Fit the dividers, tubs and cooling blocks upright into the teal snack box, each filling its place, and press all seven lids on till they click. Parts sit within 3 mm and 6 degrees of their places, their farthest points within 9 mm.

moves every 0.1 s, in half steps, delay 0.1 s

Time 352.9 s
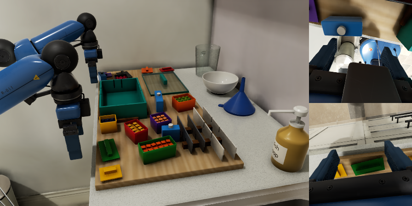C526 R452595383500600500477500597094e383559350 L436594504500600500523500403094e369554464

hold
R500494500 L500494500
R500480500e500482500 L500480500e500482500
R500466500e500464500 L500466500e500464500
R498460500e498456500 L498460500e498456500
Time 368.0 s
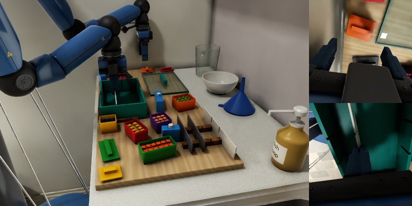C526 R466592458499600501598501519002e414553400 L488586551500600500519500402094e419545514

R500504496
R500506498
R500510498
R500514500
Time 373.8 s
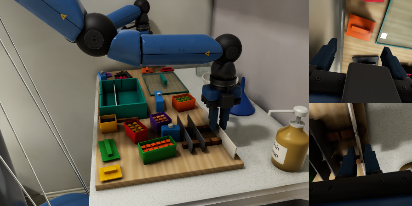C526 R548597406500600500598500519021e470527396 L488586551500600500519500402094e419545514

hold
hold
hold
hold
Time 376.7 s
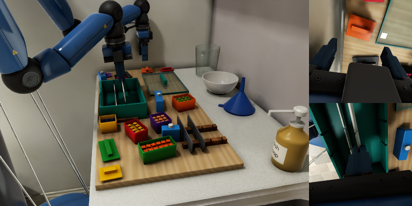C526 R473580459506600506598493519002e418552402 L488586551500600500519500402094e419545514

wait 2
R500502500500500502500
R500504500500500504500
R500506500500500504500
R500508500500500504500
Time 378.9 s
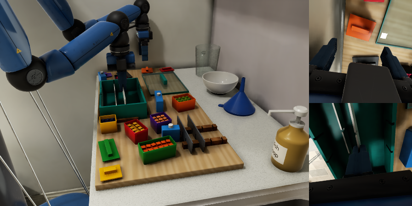C526 R473589459500600499598500519002e420552404 L488586551500600500519500402094e419545514

R500500502
hold
R496500500
hold
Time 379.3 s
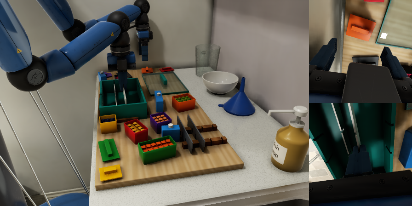C526 R473589459500600500598500519002e420552404 L488586551500600500519500402094e419545514

R498502500
R500504500
hold
hold
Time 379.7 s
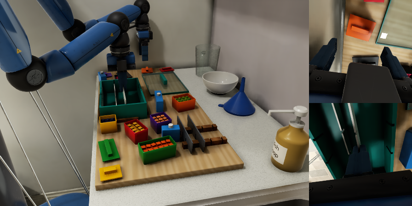C526 R473589459500600500598500519002e420552404 L488586551500600500519500402094e419545514

hold
R500506500502500500500
R500512500504500500500
R500514498
R498512498
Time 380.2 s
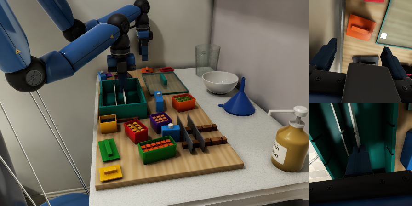C526 R473591459500600501598500519002e419552404 L488586551500600500519500402094e419545514

R500508498
R500504498
R500506498
R500510498
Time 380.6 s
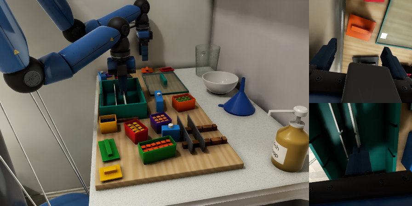C526 R473593459500600501598500519002e419552403 L488586551500600500519500402094e419545514

R500514500
R500516500498500500500
R498514500
R498512502498500500500
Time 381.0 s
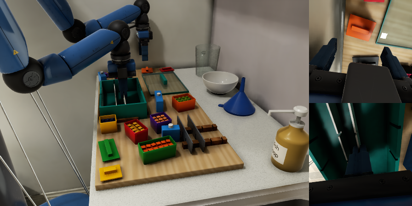C526 R473596459500600501598500519002e418552403 L488586551500600500519500402094e419545514

hold
hold
hold
R500502500500500500512
hold
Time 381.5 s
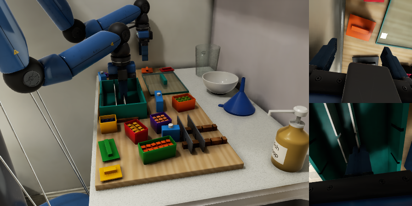C526 R473597459500600500598500519002e418552403 L488586551500600500519500402094e419545514

hold
hold
R500498500
hold
hold
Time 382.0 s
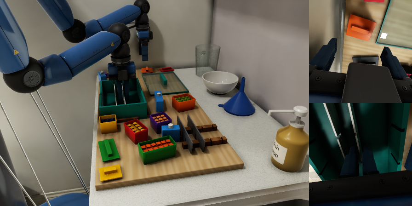C526 R473598459500600500598500519014e418552403 L488586551500600500519500402094e419545514

hold
R500490500
R500476500
R500456500
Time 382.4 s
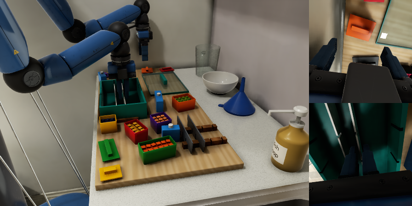C526 R473596459500600500598500519014e418552403 L488586551500600500519500402094e419545514

R502442496500500500507
R513448483502500498500
R530466468504500496500
R553484445
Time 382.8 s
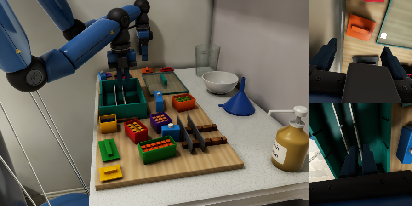C526 R475585457501600501598499519014e420552404 L488586551500600500519500402094e419545514

R574494422500500498500
R585498409498500500500
R589500407
R591502407496500502500
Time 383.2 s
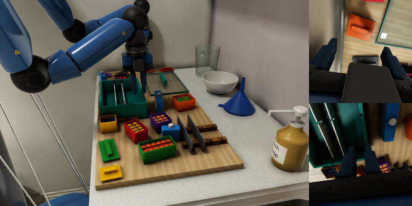C526 R492584440501600502598498519021e424551401 L488586551500600500519500402094e419545514

R591500407496500502500
R589502407
R589506405498500500500
R589510405
